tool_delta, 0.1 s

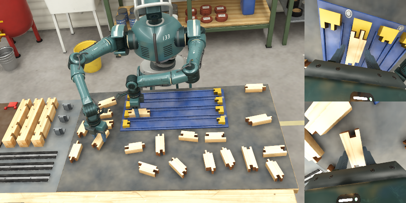R -432 1302 1153, 0 100 -1, 93 -1 -37, 43. L -234 1289 1321, 0 100 1, 6 -1 100, 59. Base. Camera 1332, -8 68 73, 99 12 0

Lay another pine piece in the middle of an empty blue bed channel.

R500500479500500500490 L483499475500500489500 B500500500
